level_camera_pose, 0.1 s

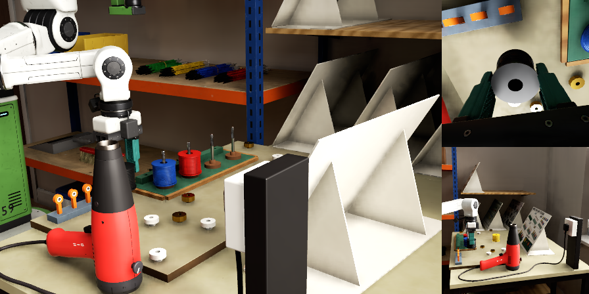R -223 374 1127, 0 100 0, 62 0 79, 56. Base. Camera 484, -1 28 96, 100 3 0
R444594532500600500562500579056 B500500500

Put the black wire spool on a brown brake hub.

R449584539500600500561500579046
